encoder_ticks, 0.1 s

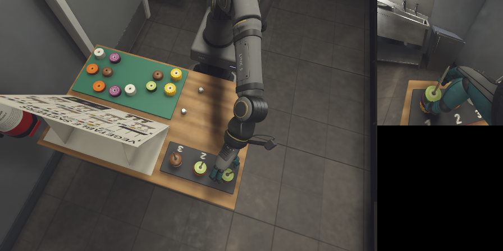R joints -17 41 4 67 -33 37 81, 670 180 94, 22 33 -92, 84 -55 0, 54, tips 13 6 105, 18 72 105, 3 73 106. Torso joints 448. Base. Camera 771 81 690, -33 -10 -94, -32 95 1
1857,2514,2094,2810,1668,2465,2968,54,13,6,105,18,72,105,3,73,106,448,0,0,2048

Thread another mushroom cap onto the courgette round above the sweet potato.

1856,2380,2092,2953,1671,2458,2976,56,13,5,105,18,72,105,3,73,106,448,0,0,2048
